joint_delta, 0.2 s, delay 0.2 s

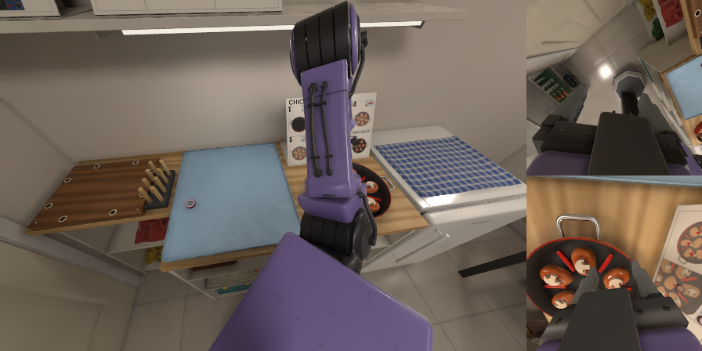R joints 151 21 -71 117 47 -46 -146, 184 -608 85, 0 0 -100, 85 -53 0, 61. L joints 151 44 50 78 -2 -135 75, 492 319 406, 0 0 -100, 0 -100 0, 94. Torso joints 748. Base. Head -54 49. Camera 96 -64 612, 39 -54 -75, -81 -58 0

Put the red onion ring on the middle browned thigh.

R473353650594547522621500 L501500500500501500500500 B500500500
